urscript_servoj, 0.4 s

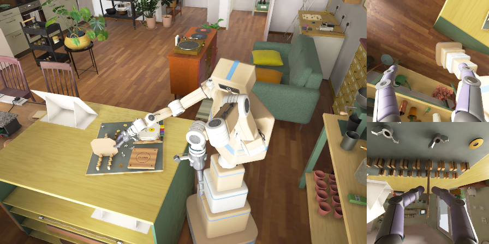R joints 57 5 -42 48 -6 -54 -38, 707 -211 111, 76 -12 -64, 16 99 0, 14, tips 0 -16 146, 0 15 147. L joints 158 1 126 77 84 72 -58, 339 426 442, 0 0 -100, 0 -100 0, 126, tips 0 75 146, 0 -74 147. Torso joints 575. Base. Camera 519 1038 1241, -16 -76 -63, -98 22 -1
servoj([0.9964, 0.0940, -0.7364, 0.8294, -0.0963, -0.9343, -0.6717]) # right
rq_move(226) # right
set_thumb([0.000, -0.016, 0.146]) # right
set_index([0.000, 0.015, 0.147]) # right
servoj([2.7539, 0.0163, 2.1952, 1.3500, 1.4730, 1.2584, -1.0127]) # left
rq_move(0) # left
set_thumb([0.000, 0.075, 0.146]) # left
set_index([0.000, -0.074, 0.147]) # left
set_torso([0.575])
set_base([0.000, 0.000, 0.0000])

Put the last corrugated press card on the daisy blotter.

servoj([0.9963, 0.0923, -0.7380, 0.8310, -0.0947, -0.9369, -0.6709]) # right
rq_move(240) # right
set_thumb([0.000, -0.010, 0.146]) # right
set_index([0.000, 0.009, 0.147]) # right
set_base([0.000, 0.000, 0.0003])
